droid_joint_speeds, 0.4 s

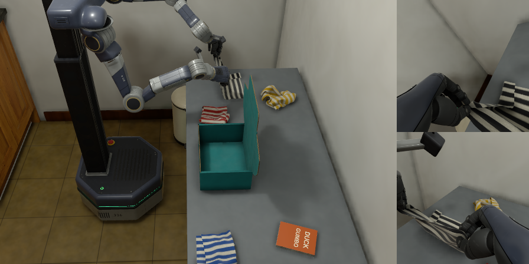R joints 21 28 -25 86 44 -68 4, 569 -78 927, -2 55 -84, 97 20 11, 0, tips 16 44 122, 21 56 125, 4 54 124, -13 52 122, -28 54 109. L joints 12 77 -95 74 42 -103 119, 567 121 929, 5 8 -100, -54 -84 -9, 0, tips 16 -42 124, 22 -55 126, 4 -53 125, -12 -48 122, -28 -50 110. Torso joints 611. Base. Camera 448 -1612 2044, 1 72 -69, 100 -2 0

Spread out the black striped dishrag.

[0.10, -0.40, -0.02, 0.25, -0.11, 0.10, -0.21, 1.00, 0.000, 0.000, 0.000, 0.000, 0.000, 0.000, 0.000, 0.000, 0.000, 0.000, 0.000, 0.000, 0.000, 0.000, 0.000, 0.08, -0.19, -0.10, 0.24, -0.12, -0.07, 0.22, 1.00, 0.000, 0.000, 0.000, 0.000, 0.000, 0.000, 0.000, 0.000, 0.000, 0.000, 0.000, 0.000, 0.000, 0.000, 0.000, 0.000, 0.000, 0.000, 0.000]
